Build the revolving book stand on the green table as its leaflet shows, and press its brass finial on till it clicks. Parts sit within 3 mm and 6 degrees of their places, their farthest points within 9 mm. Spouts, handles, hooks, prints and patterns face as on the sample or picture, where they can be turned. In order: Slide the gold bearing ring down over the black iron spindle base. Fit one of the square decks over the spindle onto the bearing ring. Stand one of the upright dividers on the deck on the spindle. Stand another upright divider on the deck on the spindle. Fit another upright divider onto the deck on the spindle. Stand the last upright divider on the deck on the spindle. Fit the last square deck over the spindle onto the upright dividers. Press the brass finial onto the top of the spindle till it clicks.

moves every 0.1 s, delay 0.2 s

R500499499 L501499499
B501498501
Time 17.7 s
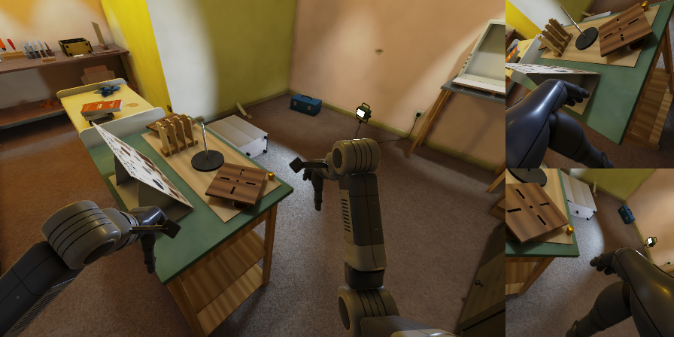C540 R543618364500600500494500600096t515488623i521606624m504606625r487607622l472604602e555624289 L445618323500600500507500400096t515512623i521394624m504394625r487393622l472396602e389607261

B504494502
B508487504
L502500500 B512480506
B516474508
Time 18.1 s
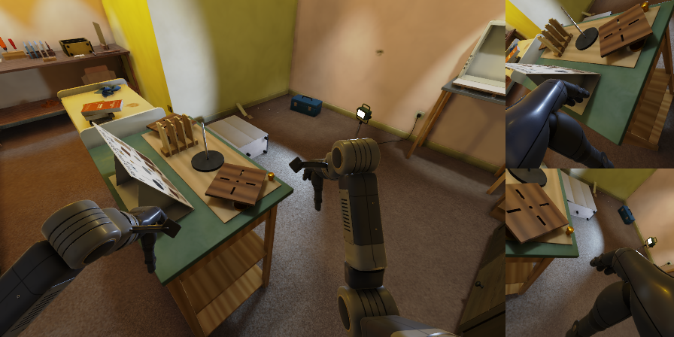C540 R543617364500600500494500600096t515488623i521606624m504606625r487607622l472604602e555624289 L445618323500600500507500400096t515512623i521394624m504394625r487393622l472396602e390607261

R504501500 B519468510
B523463512
B526458514
B529453515
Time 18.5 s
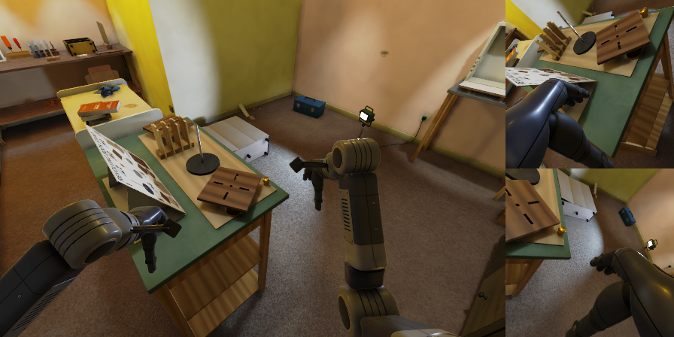C540 R543618364500600500494500600096t515488623i521606624m504606625r487607622l472604602e554624288 L445618323500600500507500400096t515512623i521394624m504394625r487393622l472396602e388607261

B531449516
B533446517
B535444519
B536442519
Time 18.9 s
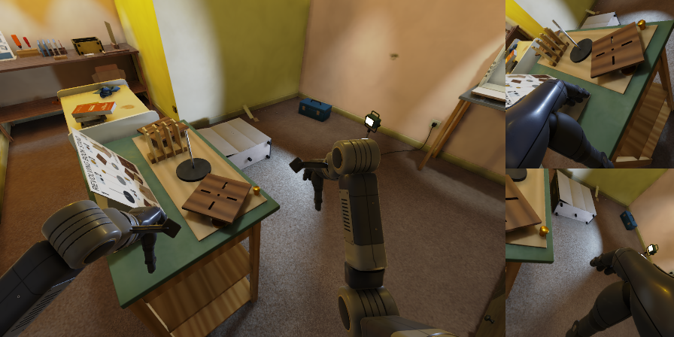C540 R543618364500600500494500600096t515488623i521606624m504606625r487607622l472604602e553624287 L445618323500600500507500400096t515512623i521394624m504394625r487393622l472396602e387607260

B537440519
B538439520
B538439520
B537440519
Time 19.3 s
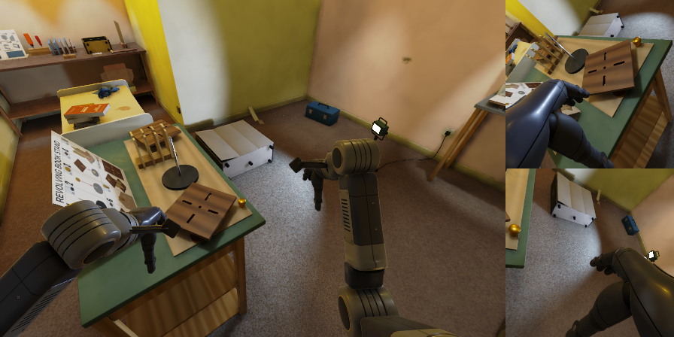C540 R543618364500600500494500600096t515488623i521606624m504606625r487607622l472604602e553624286 L445618323500600500507500400096t515512623i521394624m504394625r487393622l472396602e386607260

B536441519
B535444519
B533447518
B531450516
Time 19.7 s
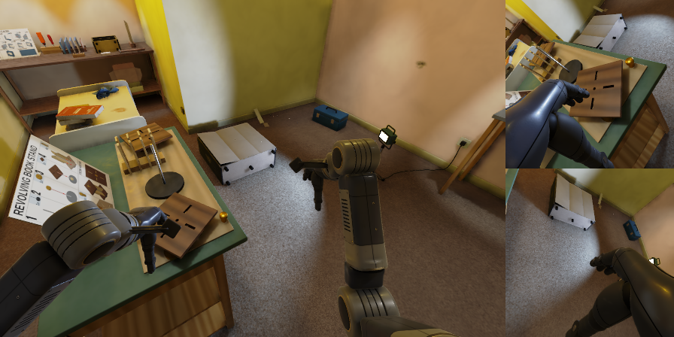C540 R543618364500600500494500600096t515488623i521606624m504606625r487607622l472604602e552624286 L445618323500600500507500400096t515512623i521394624m504394625r487393622l472396602e386607259

B529453515
B526458513
B523463512
B519469510
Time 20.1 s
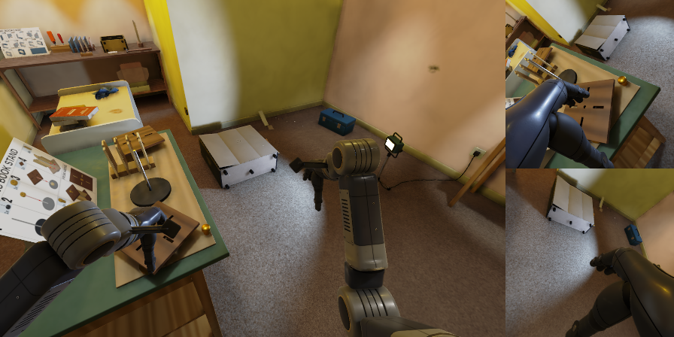C540 R543618364500600500494500600096t515488623i521606624m504606625r487607622l472604602e553624287 L445618323500600500507500400096t515512623i521394624m504394625r487393622l472396602e387607260

B515474508
B511480506
B508487505
B504494502
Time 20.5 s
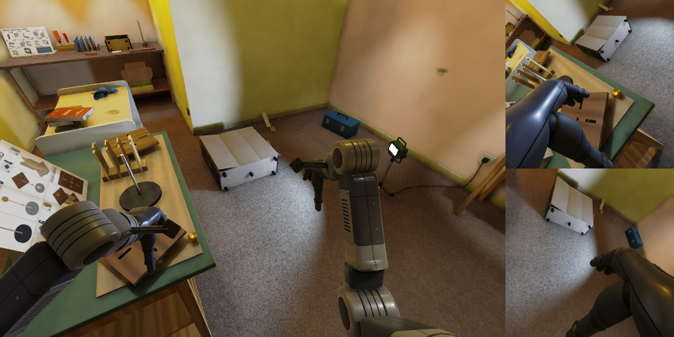C540 R543618364500600500494500600096t515488623i521606624m504606625r487607622l472604602e554624287 L445618323500600500507500400096t515512623i521394624m504394625r487393622l472396602e388607260

B502497501
B502497504
B504493508
B507489512
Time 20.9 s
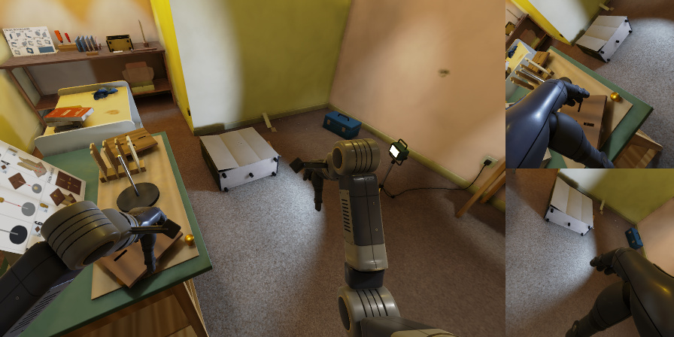C540 R543617364500600500494500600096t515488623i521606624m504606625r487607622l472604602e555624288 L445618323500600500507500400096t515512623i521394624m504394625r487393622l472396602e389607261

B509485516
B511482520
B513479523
B516475527
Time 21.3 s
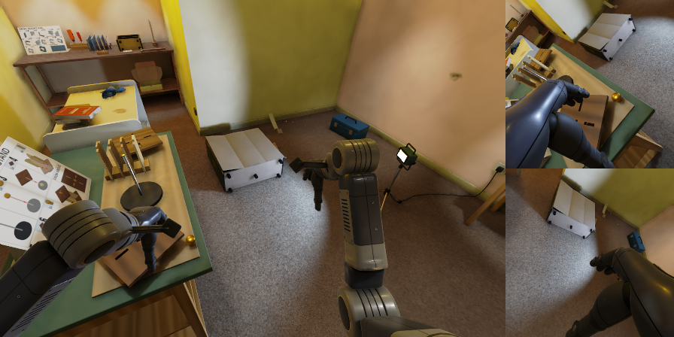C540 R543618364500600500494500600096t515488623i521606624m504606625r487607622l472604602e555624288 L445618323500600500507500400096t515512623i521394624m504394625r487393622l472396602e389607261

B518472531
B520469535
B522467538
B524464541
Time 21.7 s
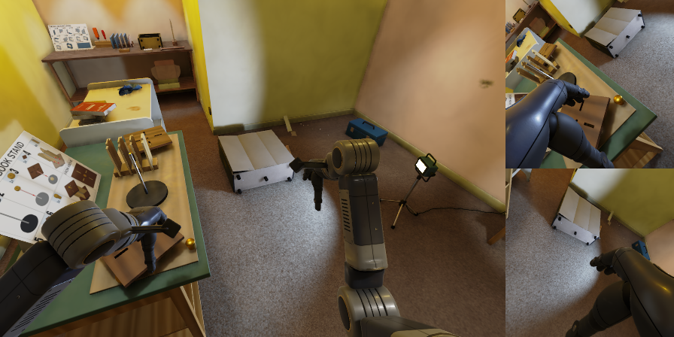C540 R543617364500600500494500600096t515488623i521606624m504606625r487607622l472604602e555624287 L445618323500600500507500400096t515512623i521394624m504394625r487393622l472396602e388607262

B525461544
B527458547
B530455550
B532453553
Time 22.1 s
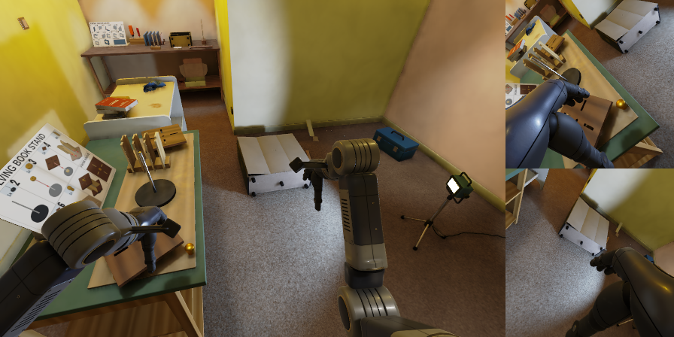C540 R543618364500600500494500600096t515488623i521606624m504606625r487607622l472604602e554624287 L445618323500600500507500400096t515512623i521394624m504394625r487393622l472396602e388607262

B533451556
B534449558
B536447560
B537445562
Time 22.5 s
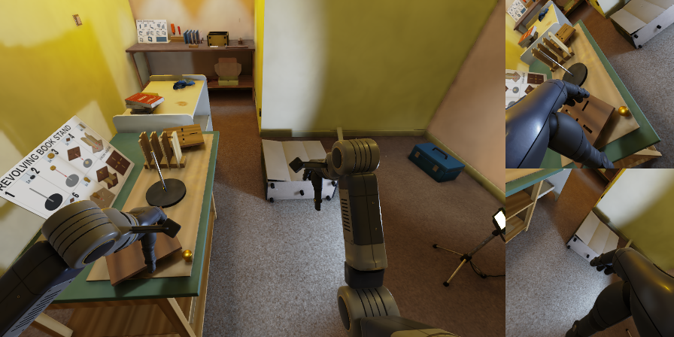C540 R543618364500600500494500600096t515488623i521606624m504606625r487607622l472604602e554624286 L445618323500600500507500400096t515512623i521394624m504394625r487393622l472396602e387607262

B538444564
B539443566
B540441567
B541440568
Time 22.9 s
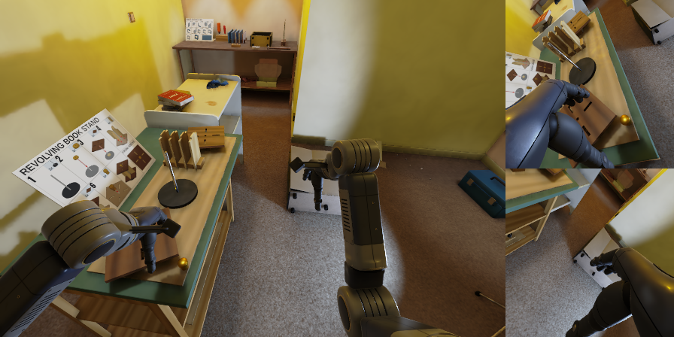C540 R543618364500600500494500600096t515488623i521606624m504606625r487607622l472604602e553624286 L445618323500600500507500400096t515512623i521394624m504394625r487393622l472396602e387607262

B542439569
B543439570
B543438571
B543438571
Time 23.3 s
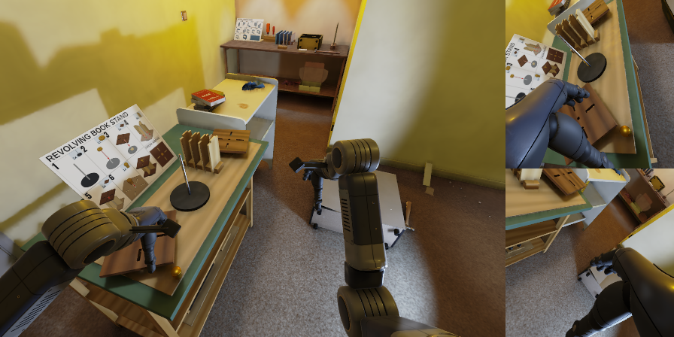C540 R543618364500600500494500600096t515488623i521606624m504606625r487607622l472604602e553624286 L445618323500600500507500400096t515512623i521394624m504394625r487393622l472396602e387607262

B543438571
B543438571
B542438571
B542439570
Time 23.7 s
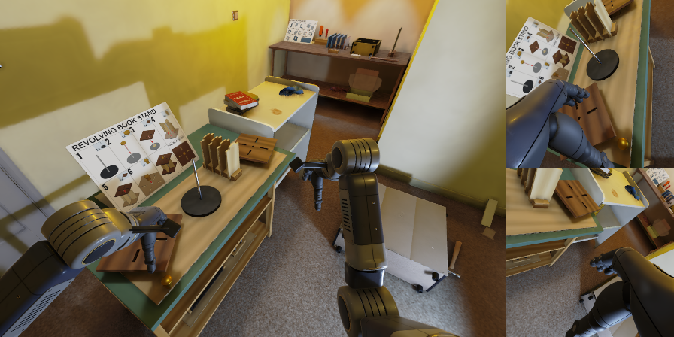C540 R543618364500600500494500600096t515488623i521606624m504606625r487607622l472604602e553624285 L445618323500600500507500400096t515512623i521394624m504394625r487393622l472396602e387607262

B542440569
B541440568
B540441567
B539442566
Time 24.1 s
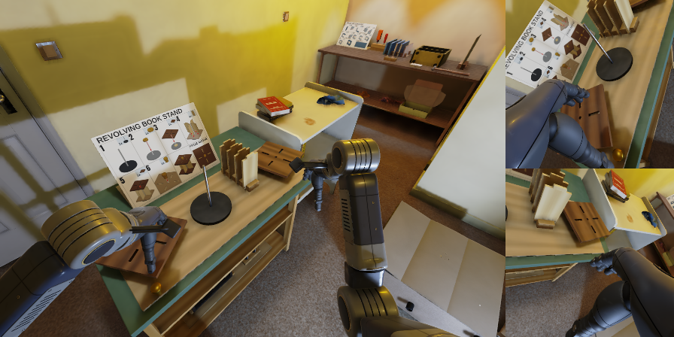C540 R543618364500600500494500600096t515488623i521606624m504606625r487607622l472604602e553624286 L445618323500600500507500400096t515512623i521394624m504394625r487393622l472396602e387607262

B539444564
B537445562
B536447560
B534449558
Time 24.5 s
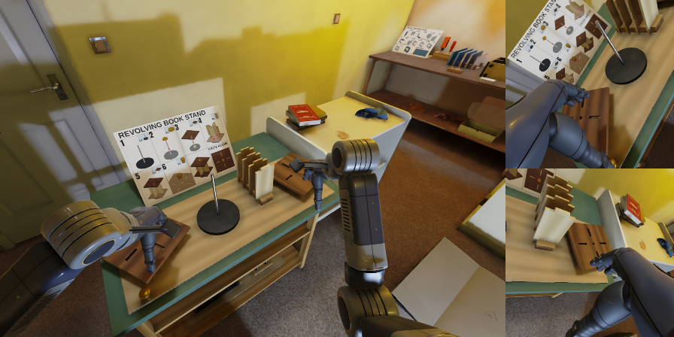C540 R543618364500600500494500600096t515488623i521606624m504606625r487607622l472604602e553624286 L445618323500600500507500400096t515512623i521394624m504394625r487393622l472396602e387607262

B533451556
B531453554
B530455551
B528458547
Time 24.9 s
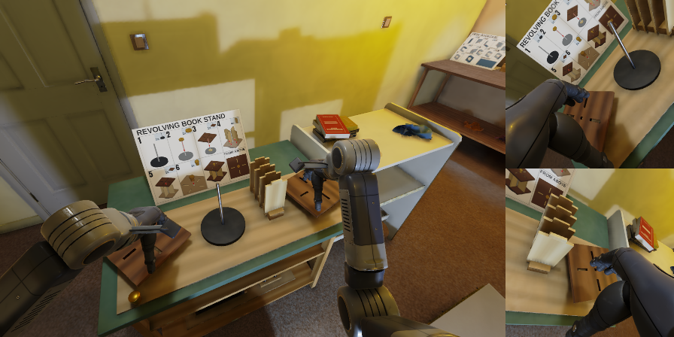C540 R543618364500600500494500600096t515488623i521606624m504606625r487607622l472604602e554624286 L445618323500600500507500400096t515512623i521394624m504394625r487393622l472396602e387607261

B526460544
B524463541
B522466538
B520469535
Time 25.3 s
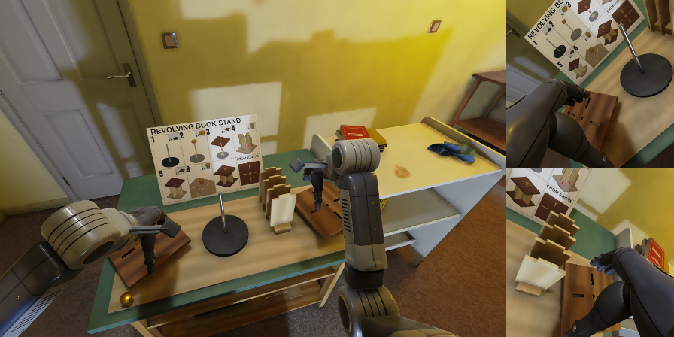C540 R543618364500600500494500600096t515488623i521606624m504606625r487607622l472604602e554624286 L445618323500600500507500400096t515512623i521394624m504394625r487393622l472396602e387607261

B518472532
B516475528
B513479523
B511482520
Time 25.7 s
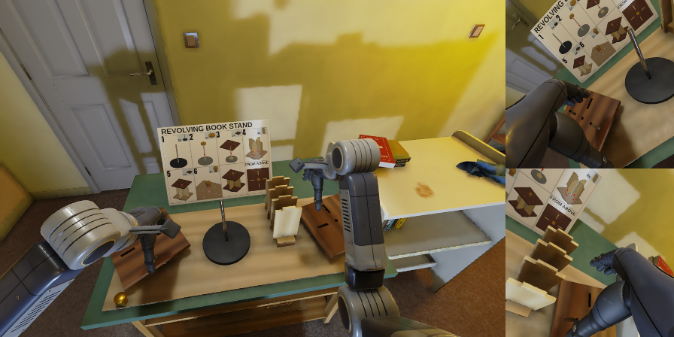C540 R543618364500600500494500600096t515488623i521606624m504606625r487607622l472604602e554624287 L445618323500600500507500400096t515512623i521394624m504394625r487393622l472396602e388607261

B509486516
B507489512
B504492508
B502496505
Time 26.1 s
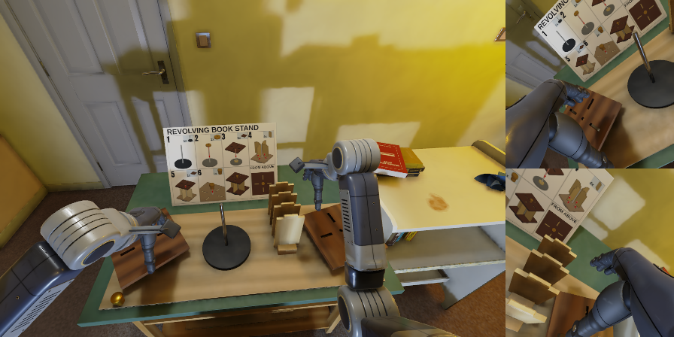C540 R543618364500600500494500600096t515488623i521606624m504606625r487607622l472604602e554624288 L445618323500600500507500400096t515512623i521394624m504394625r487393622l472396602e388607261

hold
hold
hold
hold
